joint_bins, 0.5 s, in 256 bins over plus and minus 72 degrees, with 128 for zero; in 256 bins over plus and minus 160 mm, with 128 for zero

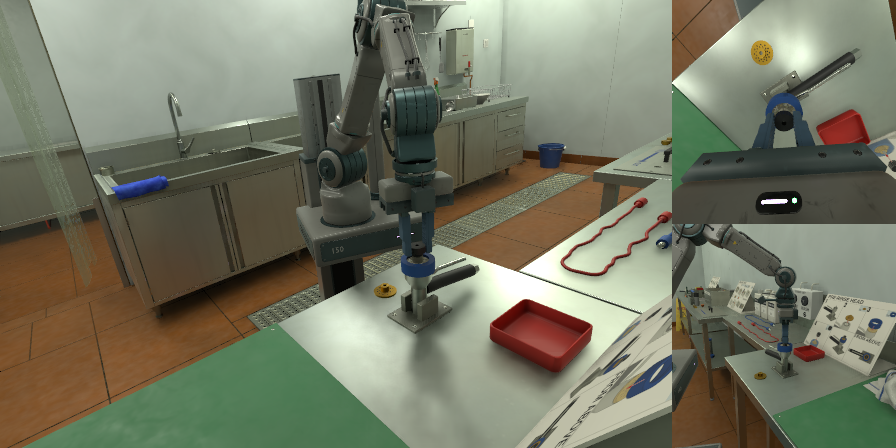R joints -29 26 -38 103 18 58 170, 546 -9 918, 0 -1 -100, 11 99 -1, 25. Torso joints 419. Base. Camera 1093 -266 1205, -91 20 -36, 26 96 -11

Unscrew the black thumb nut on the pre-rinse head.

136 125 139 128 122 126 84 0 128 128 128 128
